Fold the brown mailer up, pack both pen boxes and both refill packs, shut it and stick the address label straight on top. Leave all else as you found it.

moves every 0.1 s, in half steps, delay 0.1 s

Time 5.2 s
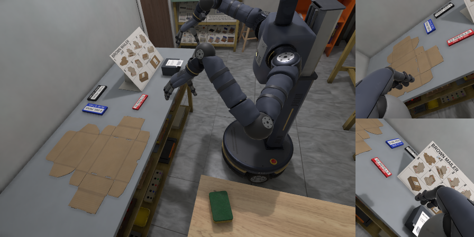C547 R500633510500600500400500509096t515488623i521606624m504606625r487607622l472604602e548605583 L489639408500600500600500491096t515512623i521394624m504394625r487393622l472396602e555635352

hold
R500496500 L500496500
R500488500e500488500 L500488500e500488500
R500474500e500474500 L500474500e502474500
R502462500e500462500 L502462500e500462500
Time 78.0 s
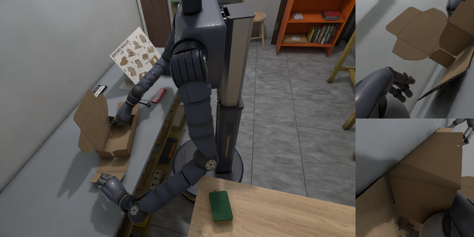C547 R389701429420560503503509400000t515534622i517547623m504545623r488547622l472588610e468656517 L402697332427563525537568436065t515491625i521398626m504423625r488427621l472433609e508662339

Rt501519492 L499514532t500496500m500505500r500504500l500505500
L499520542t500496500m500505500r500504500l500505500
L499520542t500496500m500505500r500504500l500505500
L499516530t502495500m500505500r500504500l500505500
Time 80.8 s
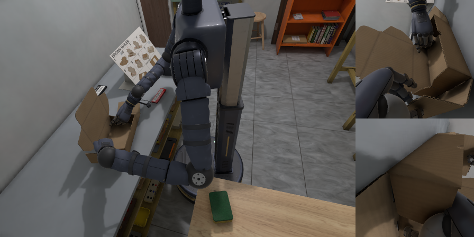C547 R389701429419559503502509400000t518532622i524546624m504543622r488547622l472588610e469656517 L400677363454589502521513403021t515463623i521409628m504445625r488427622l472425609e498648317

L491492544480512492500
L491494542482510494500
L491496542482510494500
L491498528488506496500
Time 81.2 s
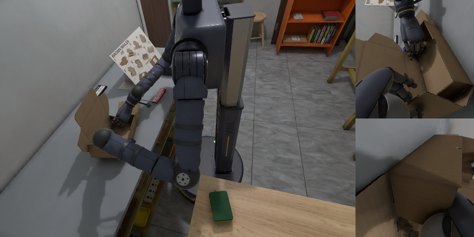C547 R389701429419559504502509400000t518532622i524546624m504543622r488547622l472588610e469656517 L399676372458590492513497401020t515463623i521409628m504445625r488427622l472425609e488647318

L494500512
hold
hold
Lt501492497m500505498
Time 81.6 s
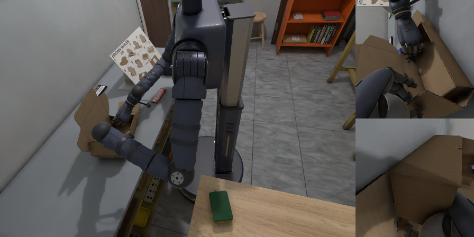C547 R389701429419559504502509400000t518532622i524546624m504543622r488547622l472588610e469656516 L399675373459590490512495401020t515462623i521409628m504445625r488427622l472425609e486647319

Lt500499500m500501500
L492502492508492496500t500499500i500502500m500501500r500502500l500502500
L491504468526470488500t500499500i500504499m500501500r500503500
L489508446540452481500i500505499m500501499
L489508438546446479500i500505499
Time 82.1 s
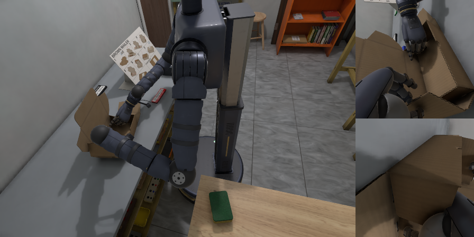C547 R389701429419559504502509400000t518532622i524546624m504543622r488547622l472588610e469656516 L398675370463593494521503402022t514465624i520411628m504444626r488428621l472426609e489648319

L489508438546444479500i500506499e540518517
L489508438546444477500t502495498i500506499e536520521
L489508438546444477500t503493498i500506499e530518521
L491508436544444479500i500506499m500503499
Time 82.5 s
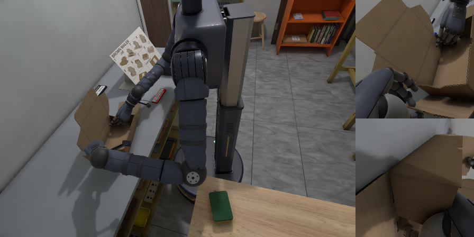C547 R389701429419559504502509400000t518532622i524546624m504543622r488547622l472588610e469656517 L397677356478596519565529430023t511469625i520420626m504443626r488429622l472427609e499652322

L491512436544444479500t507488497i500507499m500504499
L491518432544442481500t512486497i500507499m500506498r499505499
L493530430542438487500t515484497i500506499r497508499
L497552430540432499500t521482498i500506500m499507497r495510498
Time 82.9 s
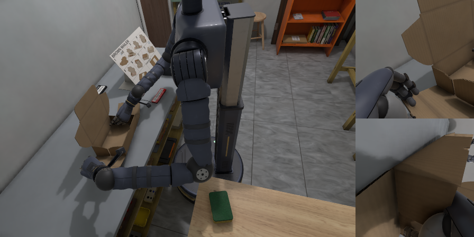C547 R389701429419559503502509400000t518532622i524546624m504543622r488547622l472588610e469656517 L396679346480589541587535466021t499470622i520427625m505441627r493422622l472427609e503655326

L501572442538434507500t526480498i500506500m499507497r494512498
L506590478536452511500t516491498i500506500m499502499r497504499
L506586518530470515500t504503500i500505499m500496500r499499501
L503560554520482512500t496519503i501500500m500491500r500497501
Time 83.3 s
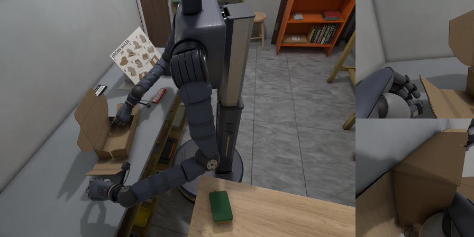C547 R389701428419559504502509400000t517532622i524546624m504544622r488547622l472588610e468656516 L396692335457572555590542516000t521453620i520435625m504448624r487432621l472427609e510663342

L501532574510494510500t493520504i501496501m500487501l500501500e515514558
L501510576504500506500i500495501e524502520
L499494568500510504500t497508501i500496501m500491501e520494490
L495478554494526504500e501492466
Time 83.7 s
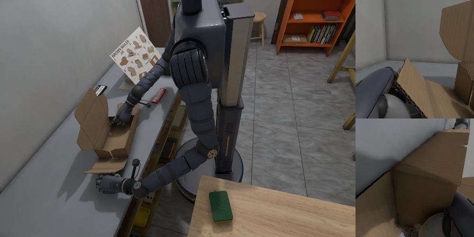C547 R389701429419559503502509400000t517532622i524546624m504544622r488547622l472588610e469656516 L397700348447562558584546527023t516473624i521433625m504435625r487430622l472427609e513666355

L489466540488542508500e475490452
L487462534482554516500i500499500
L487464532478562524500
L489470528477564530500
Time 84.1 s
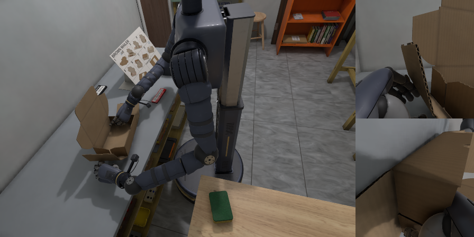C547 R389701429419559503502509400000t517532623i524546624m504544622r488547622l472588610e469656517 L395693360463565567583555492030t515476624i521431626m504430625r487430622l472428609e504664343

L493474528477562536500
L498478526477556544500
L500482526479550552500
L499488528477544556500i501498500
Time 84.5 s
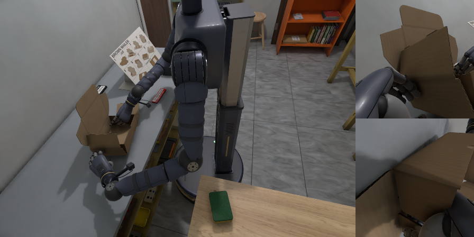C547 R389701429419559503503508400000t517532623i524546624m504543622r488547622l472588610e469656517 L395688365473568569556569454030t515476624i520431625m504430625r487430622l472428609e493662339

L497494534471540549500
L493504546457534535500
L491516554445524527500i502491502
L491528552437514529500i501489502
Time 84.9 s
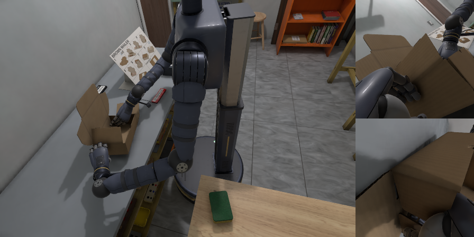C547 R389701429419559503503509400000t517531623i524545623m504543621r488547622l472588610e468656517 L394686370468573561513567427026t515476624i521438623m504432625r487430622l472428609e485660338

L491538542437506535500i501488502m501493502
L489538530441500539500i501487502m501489503
L492538522445498543500i501485503m501487504
L498544514449496547500i501484503m501485504
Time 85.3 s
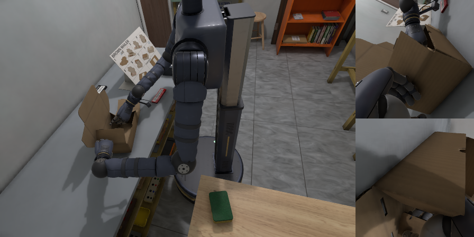C547 R389702431418558504502510401003t516525624i524545623m504542621r488547622l472588610e469656518 L391692374446581524495525403023t515476624i521436624m504439623r487430622l472428609e491660336

L504550512457496539500i501485502m501483504
L506546516474498520500i501487501m501482504
Li502490500m501483503
Li502492499m502483502
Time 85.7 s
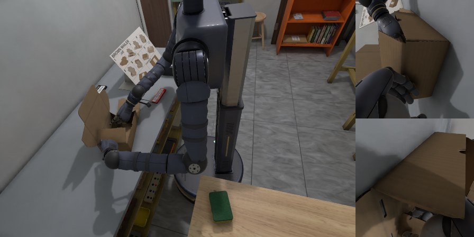C547 R389702431418558505502510401003t516525624i524545623m504542621r488547622l472588610e469656517 L390693371427568508493505400030t515476624i520427627m502434625r487429622l472428609e498661336

Li503493499m503483502
L504532522i503494499m504483502
L502520516490498498500m504483502
L502508508496498496500i502494500m505483502
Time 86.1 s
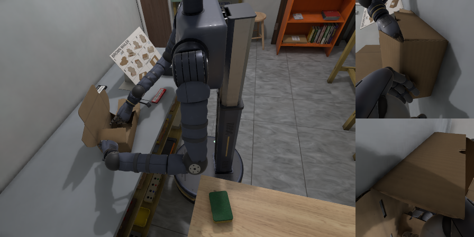C547 R389702431418558504502510401004t516525624i524544623m504542621r488547622l472588610e469656518 L390694371427568509493506400031t515476624i521428625m501432625r487429622l472428609e498661336

L502496502504498492500i501495500
L502486500514496484500i500498500m506486501
L502480502524492474500i499505500
R504514488 L502480502531490467500i498507500
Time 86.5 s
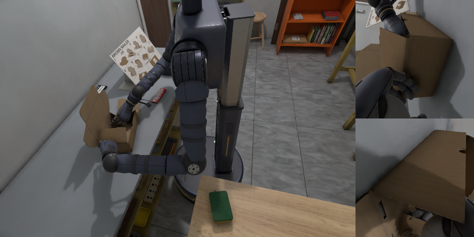C547 R389702431419558504502510400003t515525624i524544623m504542621r488547622l472588610e469656518 L391692370432571514494514401036t515476624i523423625m506427626r487429622l472428609e497660335

L504482502537490463500i498506500m501492501
L504484502539492465500m500496501
L504486504543494469500i500502500m499498501
L504488504547498473500i500501500m498500500
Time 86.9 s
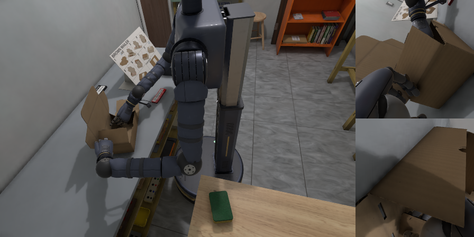C547 R389702430419558503502509400002t515527624i524545623m504542621r488547622l472588610e469656517 L393687372452581534508543410036t515476624i521430625m508420627r487429622l473428609e492660335

R504514498 L502488506548500475500m498502500
L502490506540500481500m497508499
L500496504522500490500m498509499
Li500499500m498507499
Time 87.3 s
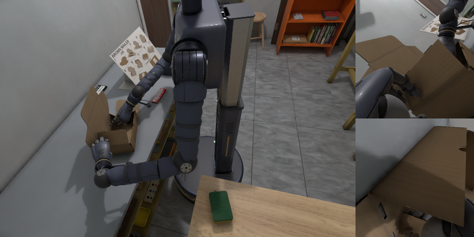C547 R389702430419558503503509400001t515528624i524545623m504542621r488547622l472588610e469656517 L394685374464574557516565426034t515476624i521431625m506422627r487429622l473428609e489661338

Lm499504499
Li500498500
L502502498t500507500i501490501m500494500r500493500l500494500
L514500494502496498500t500515500i501479500m500485500r500487500l499481500
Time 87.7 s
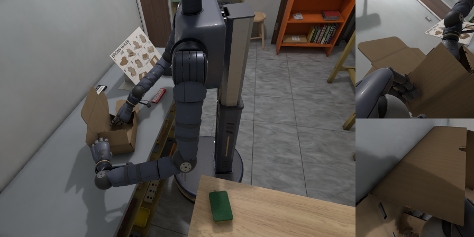C547 R389702430419558503503509400001t515528624i524545623m504542621r488547622l472588610e469656517 L395684374464572559517567428031t515476624i521431625m504430625r487429622l473428609e489661338

L524498496504494496500t500514500i501478499m500486500r500487500l500487500
L524496504504494498500i500484498r500491500l501495500
Rt503525491i495489494 L518498514500496500500i500491499l500499500
L506502526494500502500i500497500
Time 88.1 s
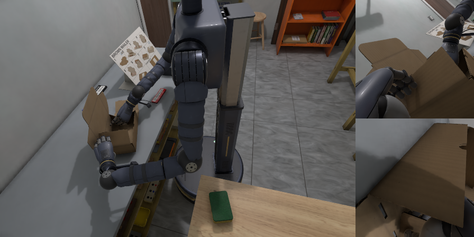C547 R389702429419558503503509400000t515529623i524546624m504542621r488547622l472588610e469656517 L399683374463571559520569430064t515491624i521407624m504415625r487415622l473414609e496662339

L495508534490502504500i500501500
L491518532484504506500i500504501
L491528528478506508500i499505501
Rt504523491i497487493m501499499 L492534520472508509500i500506501
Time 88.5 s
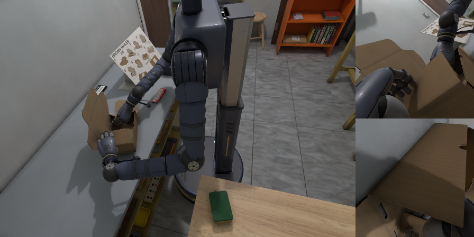C547 R389702429419558503503509400000t514530623i523546624m504543621r488547622l472588610e469656517 L399686381462576553517562423066t515492624i521407625m504415625r487414622l472411609e495662340

L492532512472506507500i500506500
L494520504i500506500
Li500505500
Rt504521493i500486493m500497499 L498502498498500500500i500505501
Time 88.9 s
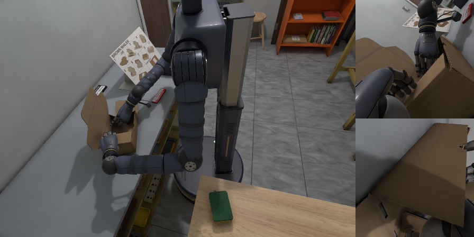C547 R389702430419559503503509400000t514531622i519547624m505544621r488547622l472588610e469656517 L398691383460581543511551415063t515492624i521412625m504415625r487414622l472411609e494662340

L498502498i500505501
Li499505500
Li499505500
hold
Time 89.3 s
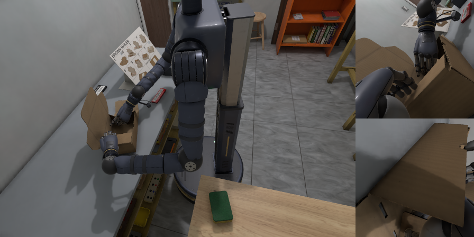C547 R389702430419558503503509400000t515531623i521546624m505543622r488547622l472588610e469656517 L398691383460581542511550414062t515492624i521414625m504415625r487414622l472411609e494662340

hold
Li500503500
hold
L498504500496500502500t500495500i500501500m500505500r500505500l500504500
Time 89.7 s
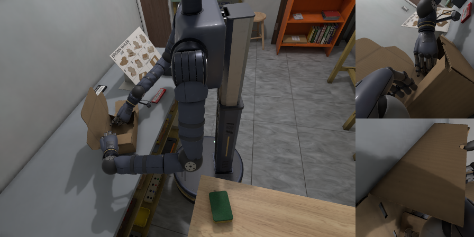C547 R389702430419558503503509400000t515531623i521546624m505543622r488547622l472588610e469656517 L398691383460581542511550414061t515492624i521416625m504415625r487414622l472411609e494662339

L500508498484496510500t500488500i501500500m500512500r500512500l500511500
Rt503521493m499497498 L500510498470494519500t500488500m500512500r500512500l500511500
L500512498464496523500t500489500m500504500r500507500l500510499
L498516498462498523500t500500499i499503500m500499500r500499500l500500499
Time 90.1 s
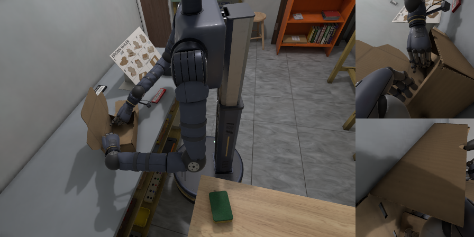C547 R389702430419558503503509400000t515531623i521546624m504543622r488547622l472588610e469656517 L398692382450582528509537408046t515481624i522415625m504424626r487425622l472423609e497662339

Rm501500500 L498520498462498523500t500500499i499504500m500498499l500497500
L500520498462498525500t500497499i500508500m501504499r500499500l500498500
L502524494463498527500i500508500r500504500l500503500
Rt502521493m500498499 L502524492470498525500m500503500
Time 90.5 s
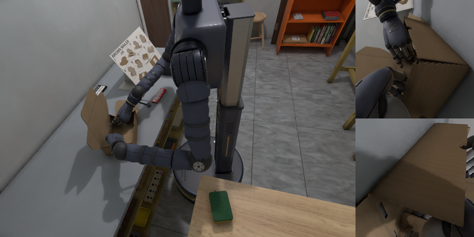C547 R389702430419558503503509400000t515531623i521546624m505543622r488547622l472588610e469656517 L398696381435576505506511401041t515478623i521418625m504425625r487424622l472422609e503662339

Rm500497498 L500516494482498516500t500497500i500506500m500502500r500504500l500504500
Lt500496500i500505500m500503500
Lt500495500i500506500m500504500r500502500l500503500
Lt500494499i500506499m500504500r500503500l500503500
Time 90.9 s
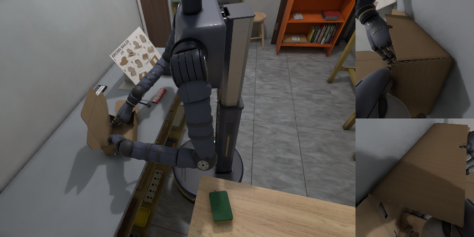C547 R389702430419558503503509400000t515531623i521546624m504543621r488547622l472588610e469656517 L398698380428569496506500400033t515473623i521423626m504428625r487429622l473427609e508662340

Lt500493499i500507499m500505500r500504500l500503500
Lt501493498i500508499m500505499l500503500
L498502498496498500500t501493498i500508499m500505499r500503500l500503500
L498504502478492498500t500494498i500508499m500505499r500503500l500503500
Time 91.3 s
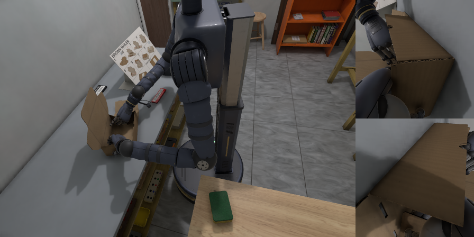C547 R389702429419558503503509400000t515531623i521546624m504543621r488547622l472588610e469656517 L398698380428569495506499400019t516464622i521428625m504432625r487433622l473431609e508662340

L498506504466486495500t500494499i500509499m500505499e499518548
L498504500476488498500t500493498i500508498m500505499r500502500l500502500
Lt501491497i500508498r500502500l500502500
Lt501489496i500509498m500504499r500502500l500503500
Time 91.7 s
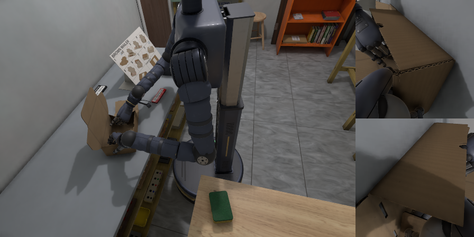C547 R389702429419558503503509400000t515531623i521546624m504543621r488547622l472588610e469656517 L398698380430568479513483402015t516463622i521431625m504435624r487436622l473433609e508665347

Rt501520493m500498499 L498504496t501488496
Lt501488496i500510498m500505499
Lt501487495i499511498m500506499r500501500
Rm501500499 Lt501486495i499512498l500501500
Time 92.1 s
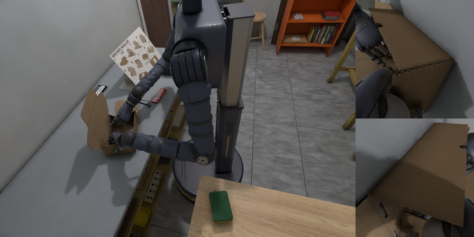C547 R389702429419559503503509400000t514531623i521546624m504543622r488547622l472588610e469656517 L398698380430568479513483402013t516462622i521432625m504435624r487437622l473436609e508665347

R502512500 Lt502484494i500512497m501507498r500501500
Lt502482493i500513497m501507498r500502500l500502500
Rm500496498 L496506498t502481492i500514496m501508498
L498520498t502480491i499514496
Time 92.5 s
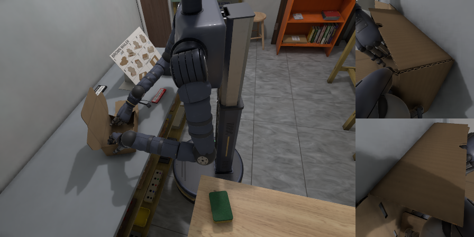C547 R389702429419559503503509400000t514531623i521546624m505544621r488547622l472588610e469656517 L398698380430568479513483402011t516461622i521433625m504436625r487439622l473437609e508665347

L498534498t503479491i499515496m500509498r500501500l500501500
Rm501501500 L498544498t504478490m500508497r500501500
L498546500498500496500t505477489m500507498r500502500l500502500
L498544500492502496500i500511496m500507497r500502500
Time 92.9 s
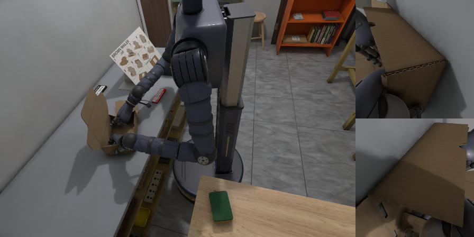C547 R389702429419558503503509400000t514531623i521546624m504544622r488547622l472588610e469656517 L398701380430568478514483403004t514461622i520441623m504442624r487441622l473439609e508665348

Rt500519493m500496498 L494546500488502496500t505475488
L492546500486502496500t505474488i500512496
L490548500486502498500t506473487
Rm501501501
